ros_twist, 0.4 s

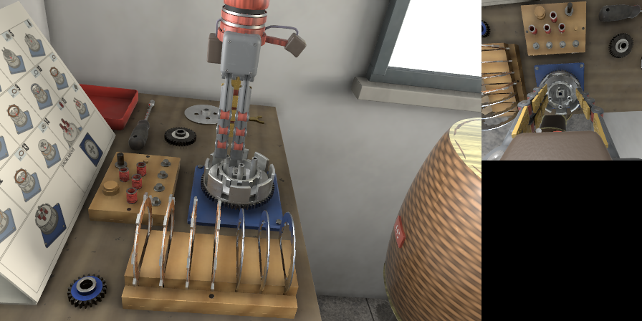R 526 12 945, 0 0 -100, 21 -98 0, 62. Base. Camera 432 551 1256, 11 -83 -55, -97 -20 12

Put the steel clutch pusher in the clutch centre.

twist: {linear: {x: 0.268, y: 0.018, z: -0.014}, angular: {x: 0.00, y: 0.01, z: 0.00}}
gripper: {position: 0.022}
cmd_vel: {linear: {x: 0.000, y: 0.000}, angular: {z: 0.000}}
